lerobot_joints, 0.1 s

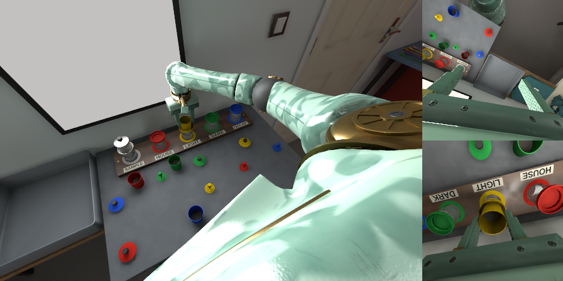R joints 59 37 -61 70 96 -105 74, 539 -303 113, 1 1 -100, 25 97 1, 47. L joints 139 35 -111 106 162 -107 98, 384 148 470, 0 0 -100, 0 100 0, 110. Torso joints 441. Base. Head -41 52. Camera 91 -49 631, 46 -41 -79, -66 -75 0
{"right_j1.pos": 59.5, "right_j2.pos": 36.9, "right_j3.pos": -60.7, "right_j4.pos": 69.5, "right_j5.pos": 95.9, "right_j6.pos": -105.0, "right_j7.pos": 74.2, "right_grip.pos": 43, "left_j1.pos": 139.2, "left_j2.pos": 34.5, "left_j3.pos": -111.1, "left_j4.pos": 105.9, "left_j5.pos": 161.6, "left_j6.pos": -106.8, "left_j7.pos": 97.6, "left_grip.pos": 100, "t1.pos": 441.2, "forward.pos": 0.0, "left.pos": 0.0, "turn_left.pos": 0.0, "pan.pos": -41.3, "tilt.pos": 52.1}

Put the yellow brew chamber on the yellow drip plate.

{"right_j1.pos": 59.4, "right_j2.pos": 36.7, "right_j3.pos": -60.7, "right_j4.pos": 69.2, "right_j5.pos": 95.8, "right_j6.pos": -104.8, "right_j7.pos": 73.9, "right_grip.pos": 56, "left_j1.pos": 139.2, "left_j2.pos": 34.5, "left_j3.pos": -111.1, "left_j4.pos": 105.8, "left_j5.pos": 161.6, "left_j6.pos": -106.8, "left_j7.pos": 97.6, "left_grip.pos": 100, "t1.pos": 441.1, "forward.pos": -0.1, "left.pos": 0.0, "turn_left.pos": 0.0, "pan.pos": -41.2, "tilt.pos": 52.1}
